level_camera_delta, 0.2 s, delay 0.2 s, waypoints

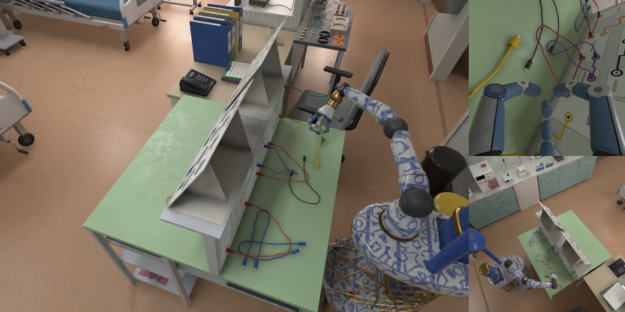R 404 1044 1077, -53 66 -53, -83 -52 19, 22, tips 0 -19 133, 17 10 132, -16 10 133. Base. Camera 1185, 0 75 66, 100 0 0

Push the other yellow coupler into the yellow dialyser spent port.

R523566446499462482501i501500500m499500500 B500500500
